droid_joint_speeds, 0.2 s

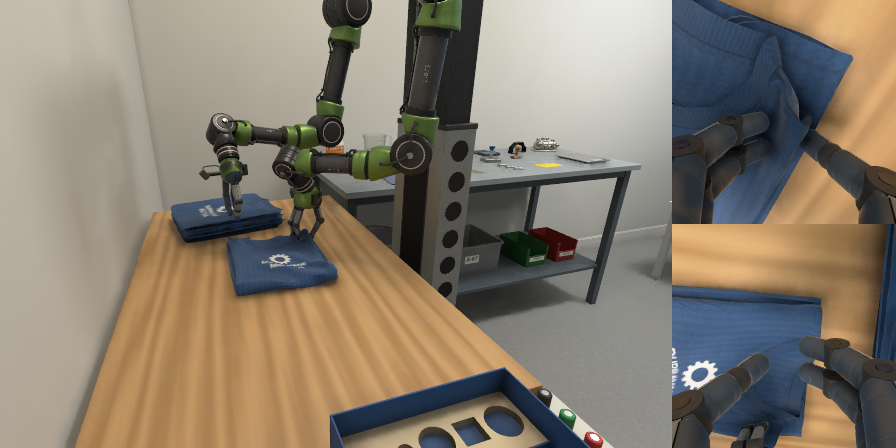R joints -7 7 93 -137 95 -81, 503 -86 927, 0 5 -100, 7 -100 -5, 22, tips 0 -20 145, 12 20 147, -12 19 147. L joints -42 -1 90 29 -108 58, 306 -38 838, 9 2 -100, -98 -20 -9, 22, tips 0 20 145, 12 -20 146, -12 -17 146. Torso joints 748. Base. Camera 675 995 1284, -39 -85 -35, -91 42 0

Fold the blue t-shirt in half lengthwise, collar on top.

[0.00, 0.00, 0.00, 0.00, 0.00, 0.00, 0.83, 0.000, 0.000, 0.000, 0.000, 0.000, 0.000, 0.000, 0.000, 0.000, 0.01, 0.01, 0.00, 0.00, -0.01, -0.01, 0.89, 0.000, -0.012, 0.000, 0.000, 0.011, 0.000, 0.000, 0.014, 0.000, 0.000, 0.000, 0.000, 0.00]
